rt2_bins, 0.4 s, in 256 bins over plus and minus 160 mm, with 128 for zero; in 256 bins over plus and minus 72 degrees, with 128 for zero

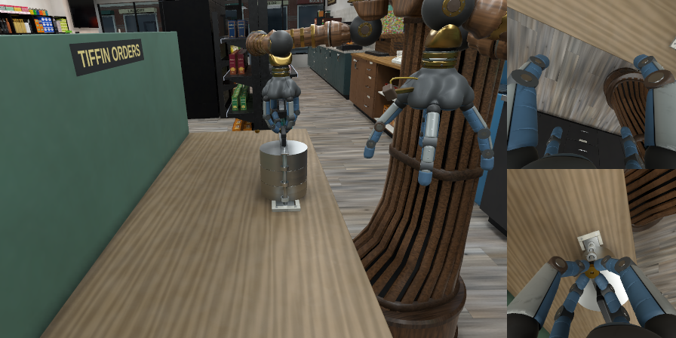R 511 -24 210, 0 0 -100, -20 98 0, 21, tips 0 -19 178, 20 0 179, 1 22 178, -20 1 178. L 377 539 278, 0 0 -100, 79 -61 0, 195, tips 0 110 179, 110 0 179, 0 -110 179, -110 0 179. Base. Camera 863 1109 537, -19 -91 -38, -97 23 -5

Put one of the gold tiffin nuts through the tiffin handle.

0 128 128 128 128 128 128 218 128 117 132 143 128 135 129 142 133 113 129 134 128 128 128 128 128 128 0 128 128 128 128 128 128 128 128 128 128 128 128 128 128 128
